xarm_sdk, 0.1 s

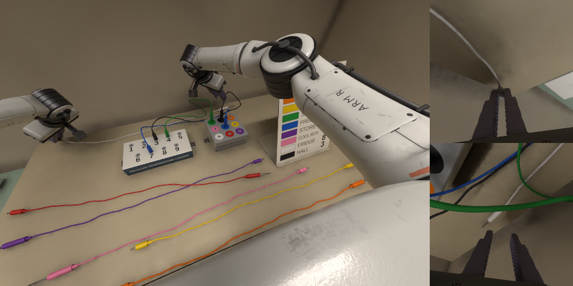R 713 -256 921, 32 -51 -80, 84 54 0, 34. L 700 415 894, 41 58 -71, -82 57 0, 12. Base. Camera 143 -26 1303, 61 -22 -76, -34 -94 0
right.set_servo_cartesian([712.8, -256.3, 920.7, 179.9, 37.0, 122.4])
right.set_gripper_position(223)
left.set_servo_cartesian([699.6, 414.7, 894.4, -179.7, 44.9, -124.8])
left.set_gripper_position(78)
base.move(0.0, 0.0, 0.0)

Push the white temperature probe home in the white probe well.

right.set_servo_cartesian([712.8, -256.6, 920.2, 179.9, 37.0, 122.4])
left.set_servo_cartesian([700.3, 431.4, 895.3, -179.7, 45.1, -124.8])
left.set_gripper_position(0)
base.move(-0.2, 0.2, 0.0)
